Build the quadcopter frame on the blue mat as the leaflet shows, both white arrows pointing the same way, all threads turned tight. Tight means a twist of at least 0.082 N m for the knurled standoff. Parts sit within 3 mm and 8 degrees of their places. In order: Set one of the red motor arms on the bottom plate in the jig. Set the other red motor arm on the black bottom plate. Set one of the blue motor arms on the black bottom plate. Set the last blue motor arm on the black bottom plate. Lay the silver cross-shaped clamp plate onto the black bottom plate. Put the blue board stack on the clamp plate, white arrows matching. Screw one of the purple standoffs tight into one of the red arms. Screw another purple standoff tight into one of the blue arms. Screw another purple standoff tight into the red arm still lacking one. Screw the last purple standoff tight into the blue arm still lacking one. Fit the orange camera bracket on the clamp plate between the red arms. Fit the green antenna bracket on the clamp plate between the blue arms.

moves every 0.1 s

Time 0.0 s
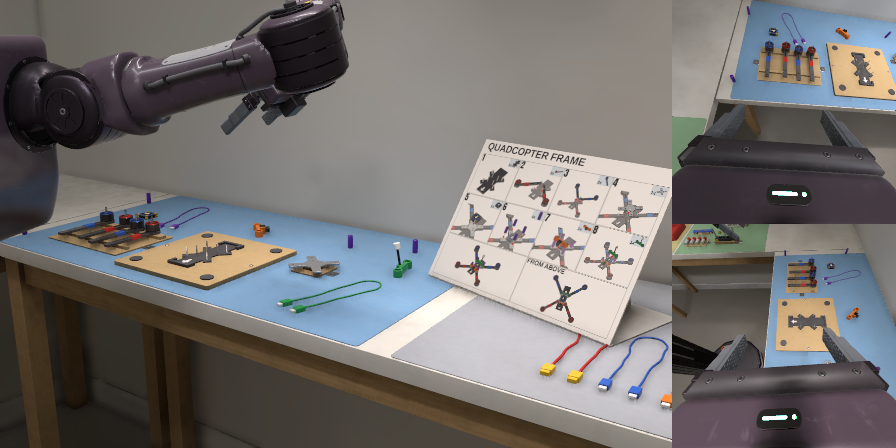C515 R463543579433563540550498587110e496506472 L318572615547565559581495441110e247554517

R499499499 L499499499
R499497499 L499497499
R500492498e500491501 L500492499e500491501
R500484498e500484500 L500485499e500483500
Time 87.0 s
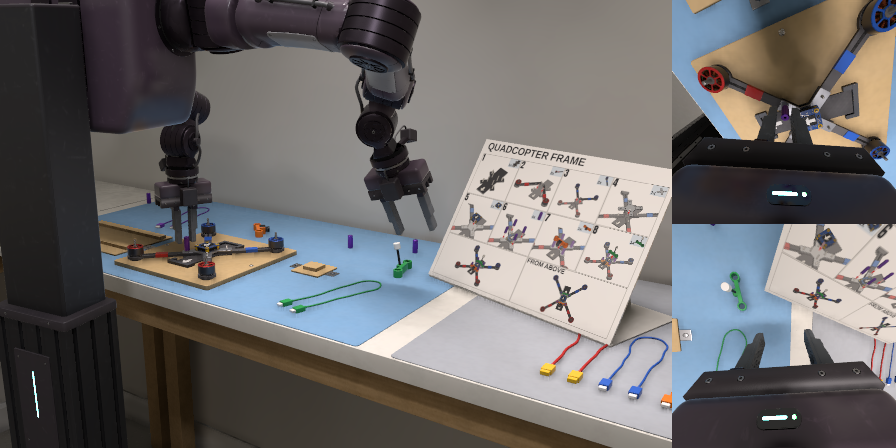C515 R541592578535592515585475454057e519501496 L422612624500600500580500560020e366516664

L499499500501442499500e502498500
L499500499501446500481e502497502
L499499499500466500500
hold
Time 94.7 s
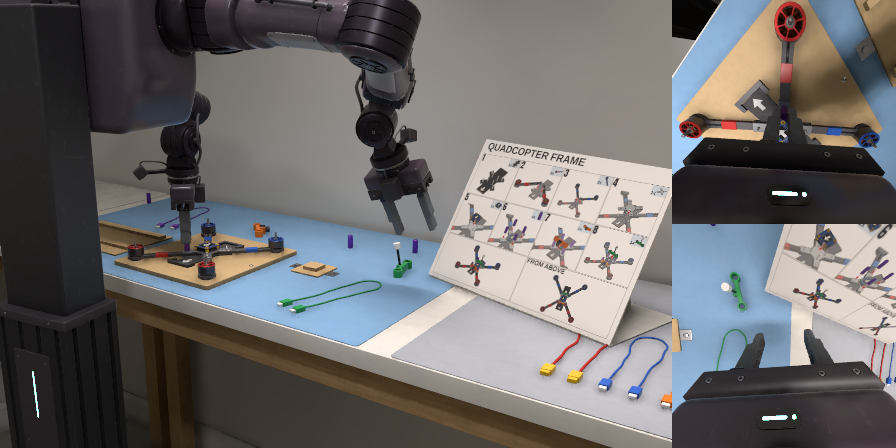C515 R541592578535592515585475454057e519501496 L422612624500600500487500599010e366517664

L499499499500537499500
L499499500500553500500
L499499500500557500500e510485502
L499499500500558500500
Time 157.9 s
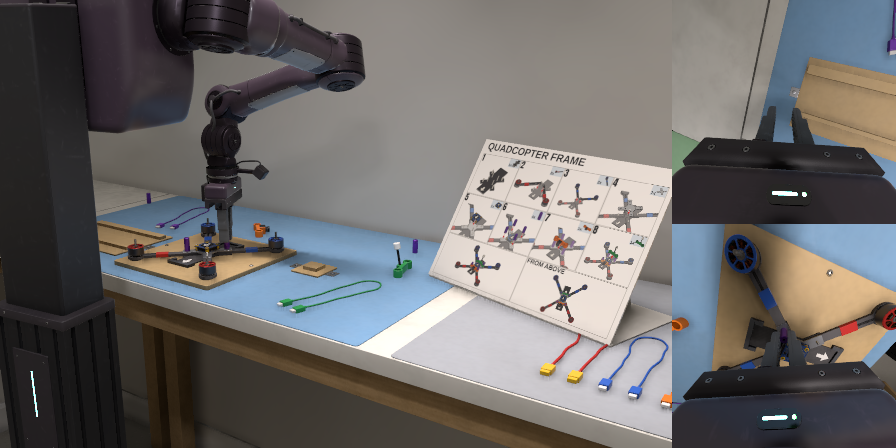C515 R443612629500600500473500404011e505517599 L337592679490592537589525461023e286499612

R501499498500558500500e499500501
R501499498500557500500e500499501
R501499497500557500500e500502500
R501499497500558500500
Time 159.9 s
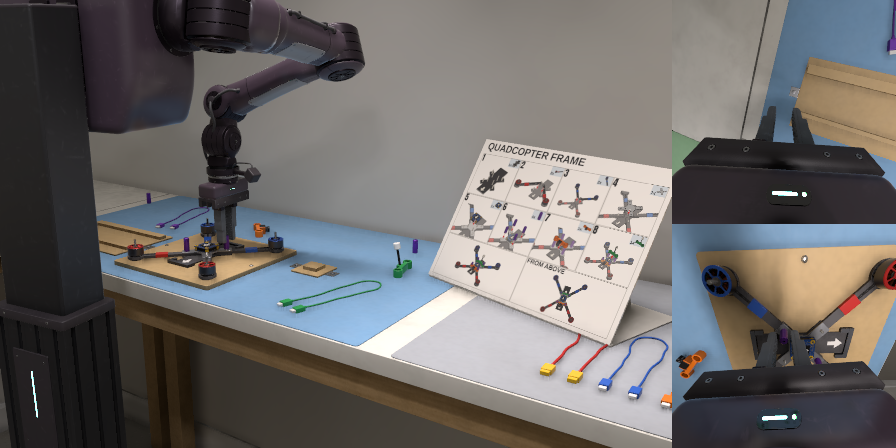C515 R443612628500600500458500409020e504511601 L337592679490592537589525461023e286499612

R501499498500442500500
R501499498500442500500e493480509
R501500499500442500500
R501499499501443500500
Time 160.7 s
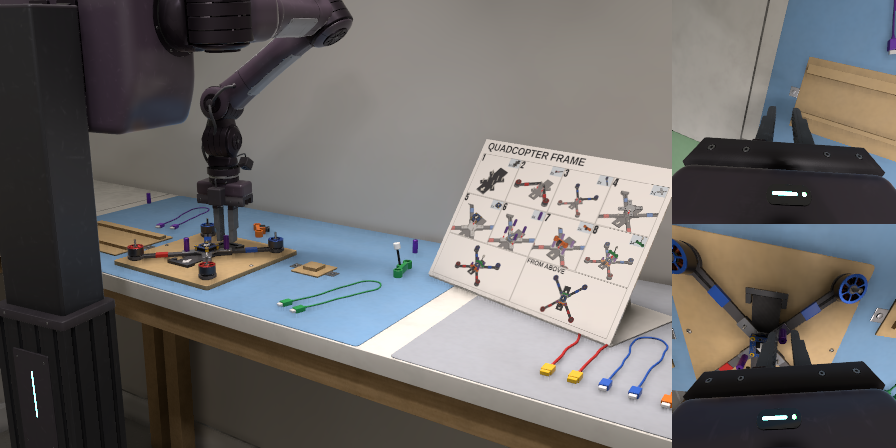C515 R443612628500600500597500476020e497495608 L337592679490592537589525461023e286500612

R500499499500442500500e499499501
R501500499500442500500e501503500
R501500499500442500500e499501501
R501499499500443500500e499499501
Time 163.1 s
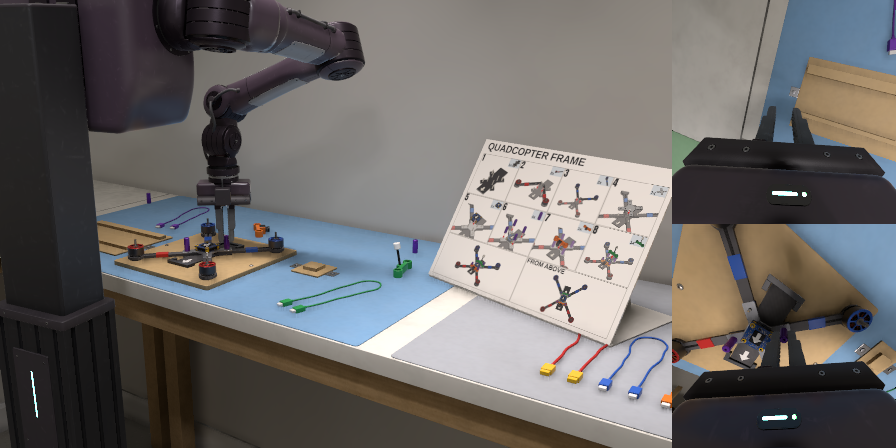C515 R443612628500600500600500498011e504512601 L337592679490592537589525461023e286499612

R501500499500556500500
R501500499500556500500
R501500499500556500500e500504499
R501500499500555500500
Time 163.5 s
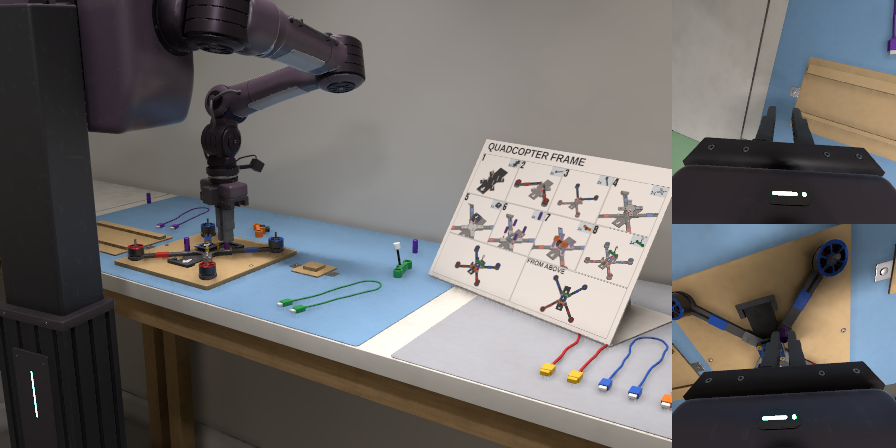C515 R443612628500600500564500423011e505517599 L337592679490592537589525461023e286500612

R501500498500555500500e500498501
R501500498500556500500e499499501
R501500498500556500500e499497502
R501500498500556500500
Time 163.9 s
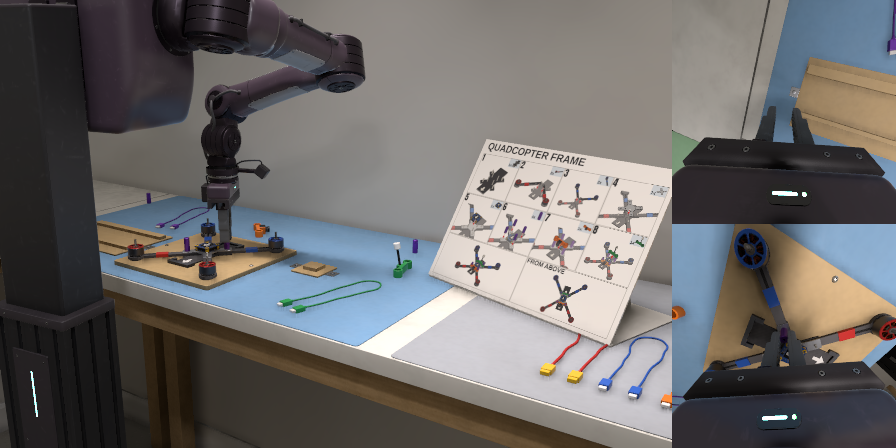C515 R443612629500600500484500401011e505517599 L337592679490592537589525461023e286499612

R501500498500555500500e499500501
R501500498500556500500e499500501
R501500497500556500500e499497502
R501500497500556500500
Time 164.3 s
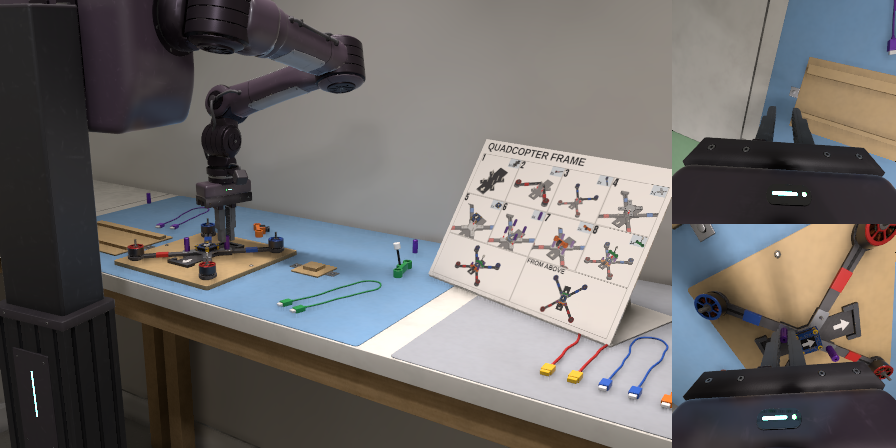C515 R443612629500600500416500446011e505517599 L337592679490592537589525461023e286499612

R500500498500556500500e500508497
R500500499500552501500
R500500499500532501500
R501500499500512500500
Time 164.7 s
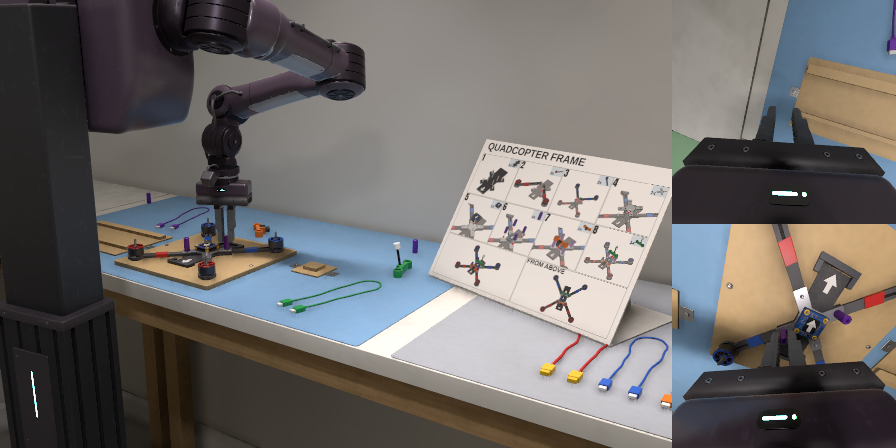C515 R443612628500600500401500512011e506521597 L337592679490592537589525461023e286499612

hold
hold
R501500499500510500500
R501500499500518500500
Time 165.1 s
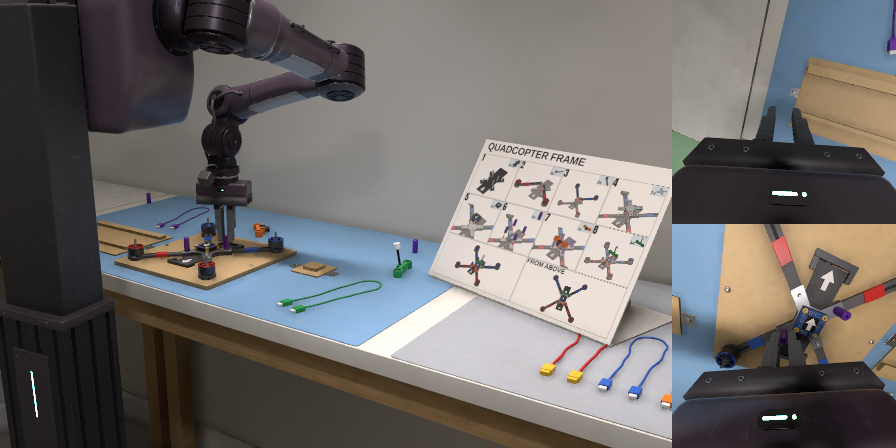C515 R443612628500600500401500516011e506521596 L337592679490592537589525461023e286499612

R501500499500513500500
hold
hold
R501500499500501500512
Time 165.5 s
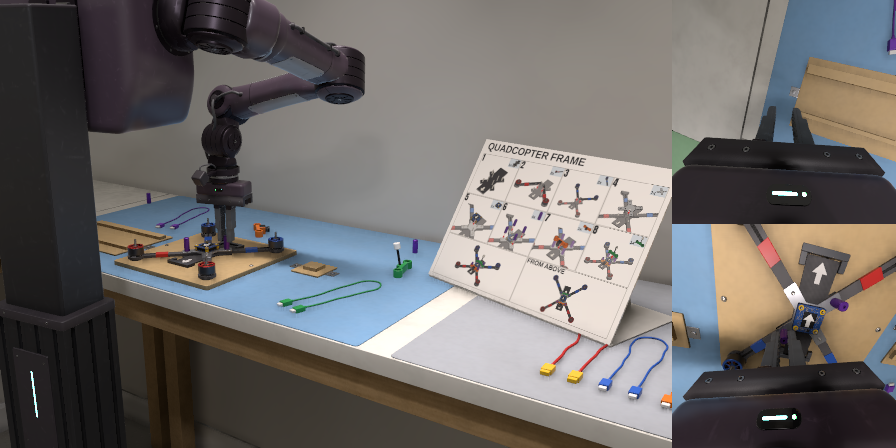C515 R443612628500600500405500531011e505522596 L337592679490592537589525461023e286499612

hold
hold
hold
hold
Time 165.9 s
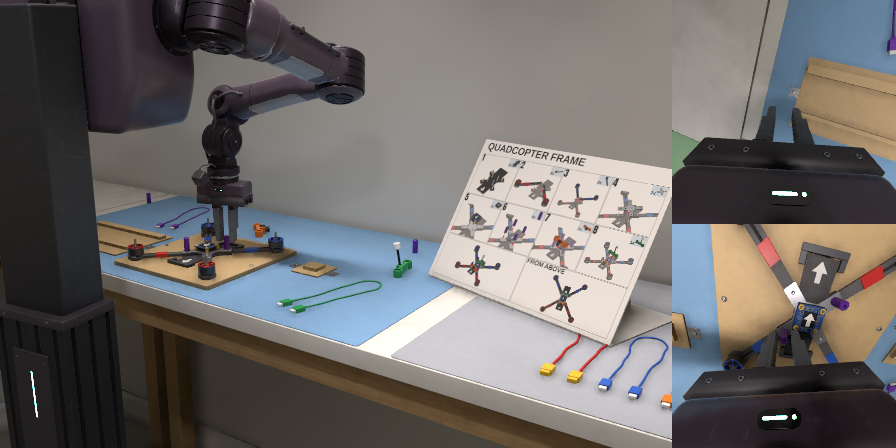C515 R443613629500600500405500532023e505522596 L337592679490592537589525461023e286499612

R500499499
R500497498
R499490498e501488505
R501484499501499500508e502479508
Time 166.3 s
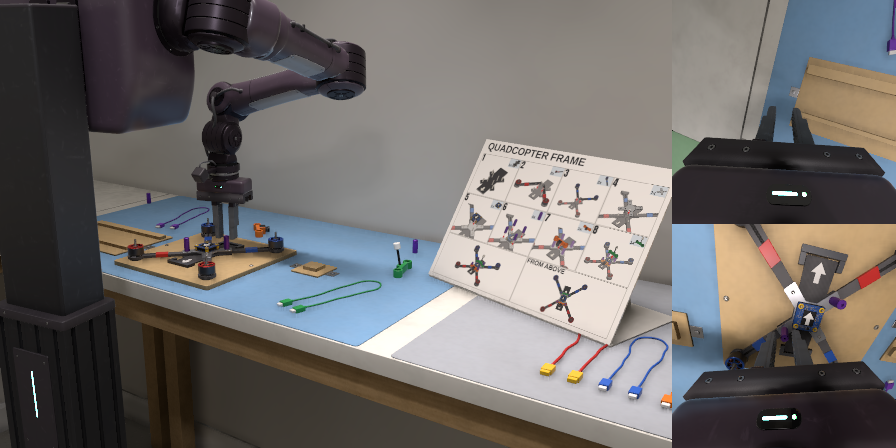C515 R443610628500600500405500532029e506520597 L337592679490592537589525461023e286499612

R505482500502497500500e505479504
R512484500502495499500e508479500
R524489501504491497500e513477495
R536494502507486496500e521479485
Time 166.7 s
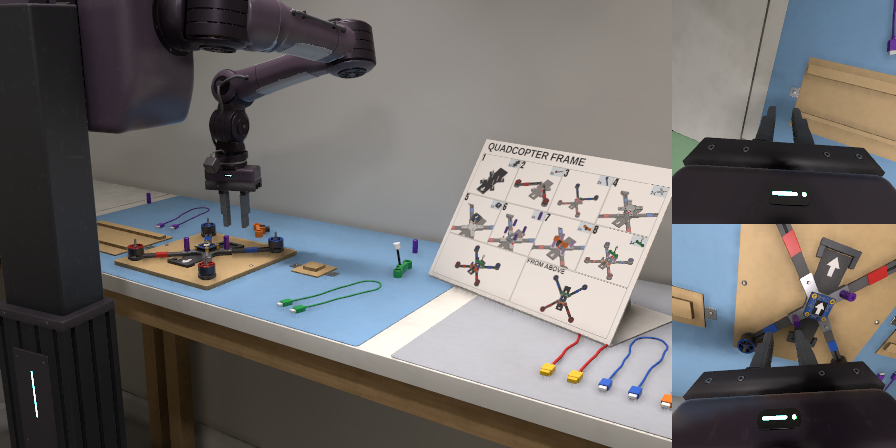C515 R449604629502600504403501524031e510510597 L337592679490592537589525461023e286499612

R549495505510481494500
R559495506511477492500e533488461
R563496506511475490500
R564496506509474489500
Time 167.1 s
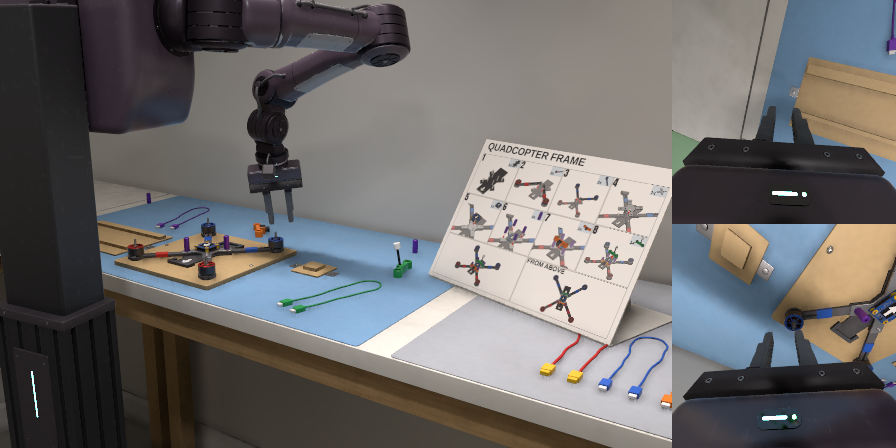C515 R476603633509597524402513487031e524504581 L337592679490592537589525461023e286500612

R564496506506474490500
R564498505502474491500e516485460
R563499504498474492500e510486470
R563501503494474494500e504488481
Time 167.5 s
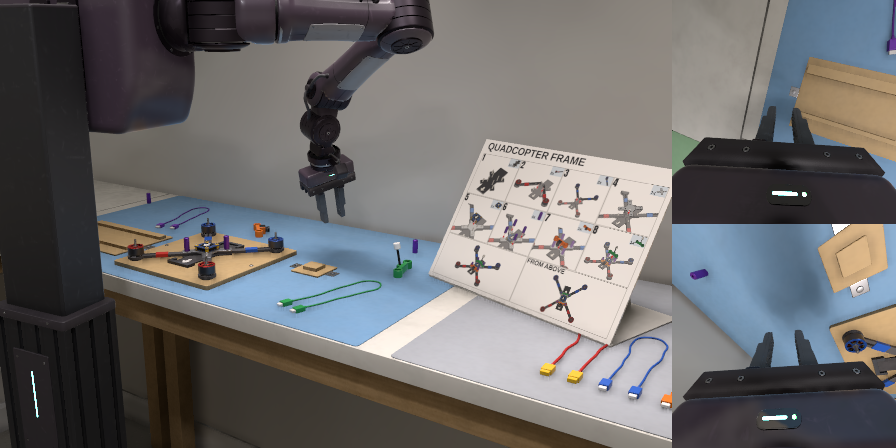C515 R504602637511595529416524451031e532498564 L337592679490592537589525461023e286499611

R562503501490474496500e501489494
R562503501487474498500
R561503501485474500500
R558504500485475501500
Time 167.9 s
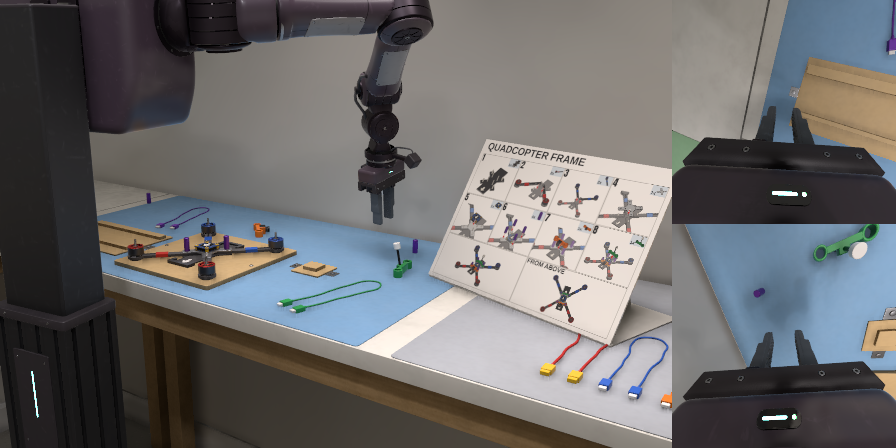C515 R528604638505599514439515422031e531494565 L337592679490592537589525461023e286500612

R549503500488479502500e490506530 Le501500502
R538503499492484502500e491513525
R524508498495489502500
R512511498497494501500
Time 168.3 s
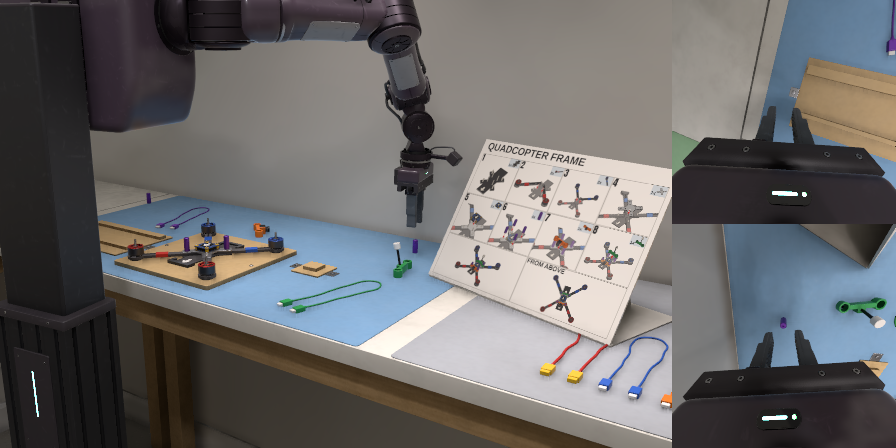C515 R546607639499600501462500408031e527498576 L337592679490592537589525461023e286499611

R505510499
R501507499
hold
hold
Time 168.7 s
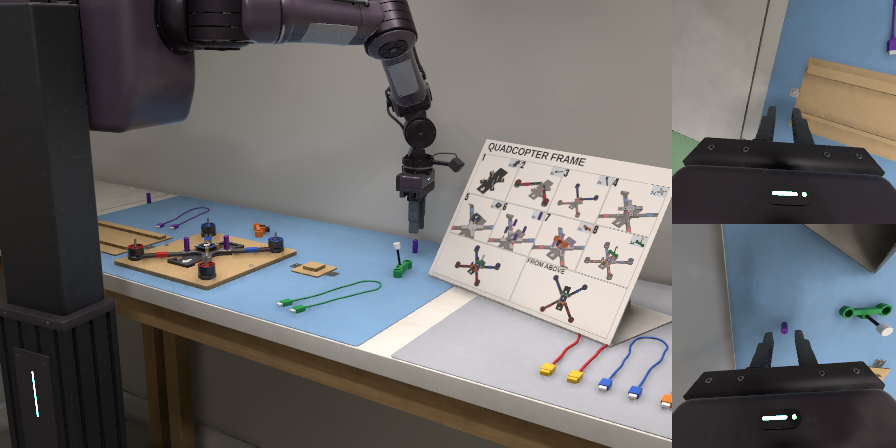C515 R547610639500600500462500407031e526500578 L337592679490592537589525461023e286499611

R500499499
hold
R500500499
R499505499
R498511498
R498513499
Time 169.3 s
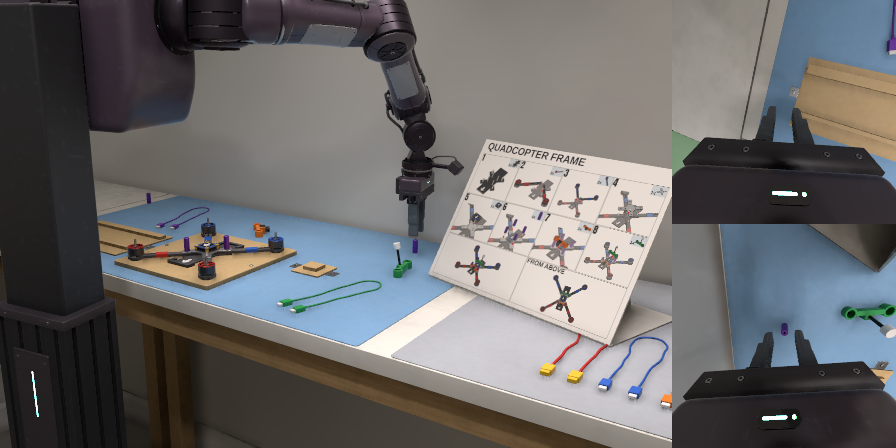C515 R547612639500600500462500407031e525502579 L337592679490592537589525461023e286499611

R499513499
R500511499
R500510498
R500505499500500499500
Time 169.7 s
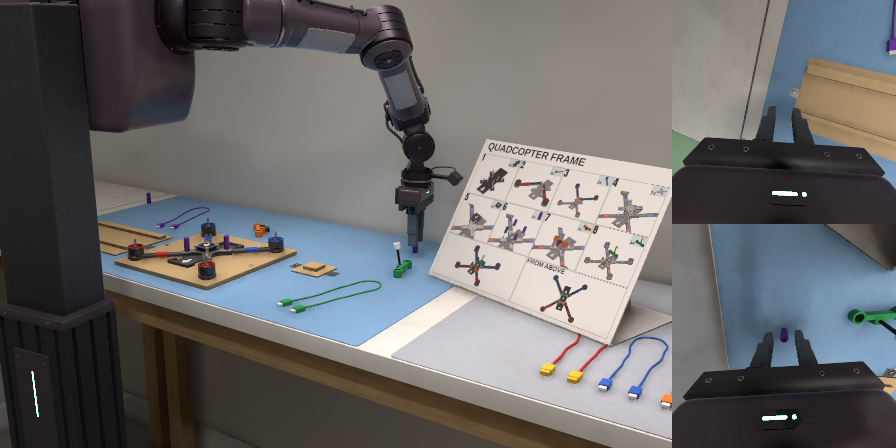C515 R546618639500600500462500407031e524505581 L337592679490592537589525461023e286499611

hold
hold
R499499498500500500470
hold
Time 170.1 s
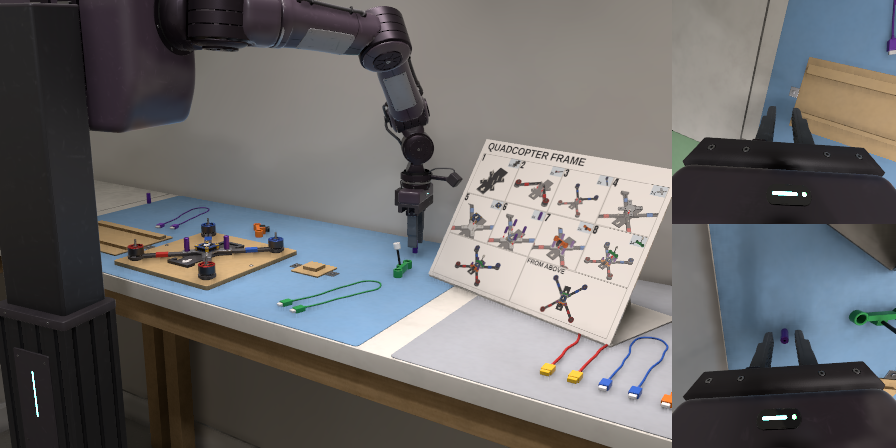C515 R546618639501600500462500407031e524506581 L337592679490592537589525461023e286499611

hold
hold
hold
hold
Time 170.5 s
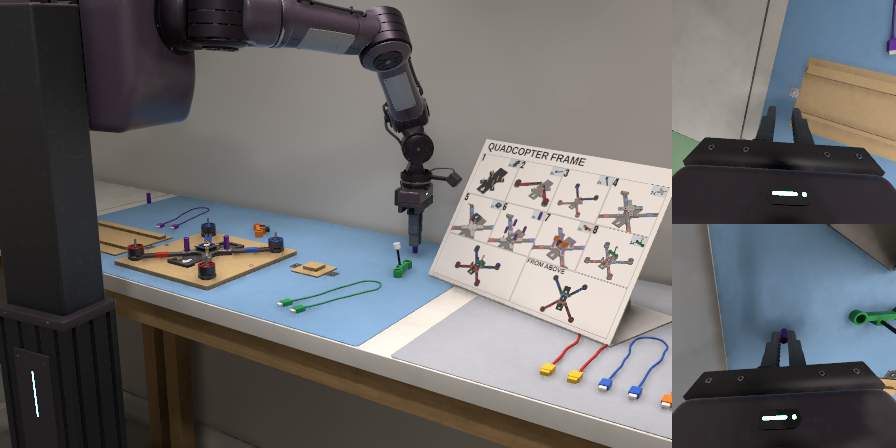C515 R546618639500600500462500407011e524505581 L337592679490592537589525461023e286499611

hold
hold
R500490499
R500479499
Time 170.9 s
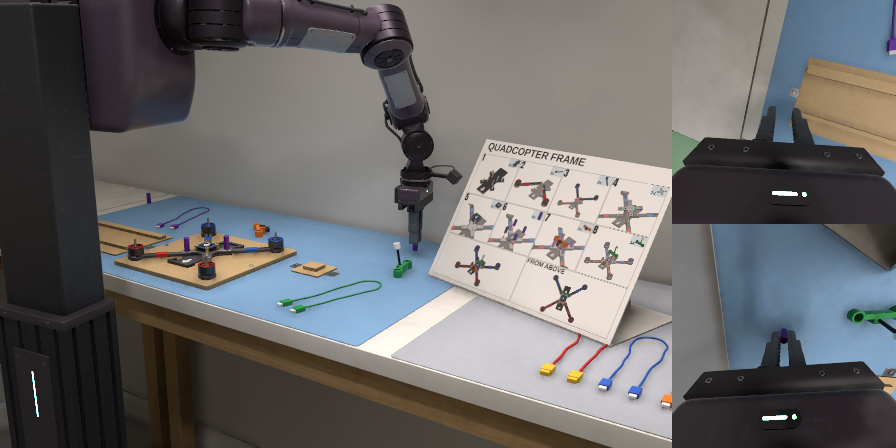C515 R546615639501600500462500407011e524505580 L337592679490592537589525461023e286499611

R499470498500498500500
R496467497500495500500
R489471497500489500500
R481478495500481501500
